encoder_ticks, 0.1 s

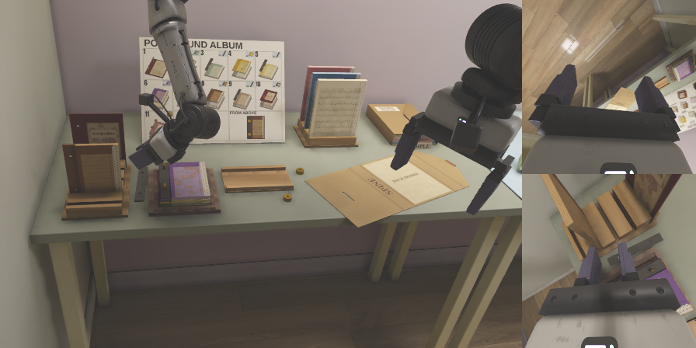R joints 17 46 -81 85 -1 -86 -32, 299 -434 117, 22 -73 -65, -96 -27 -2, 30. L joints 39 39 -52 110 55 -92 -139, 473 183 389, 9 -14 -99, -24 -96 12, 94. Torso joints 759. Base. Camera 1021 177 693, -77 -33 -54, -45 89 9
2246,2576,1132,3016,2036,1075,1687,30,2492,2497,1452,3300,2678,1002,464,94,759,0,0,2048

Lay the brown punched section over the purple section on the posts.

2259,2599,1095,3037,1976,1114,1641,30,2492,2497,1452,3300,2678,1002,464,94,759,0,0,2048
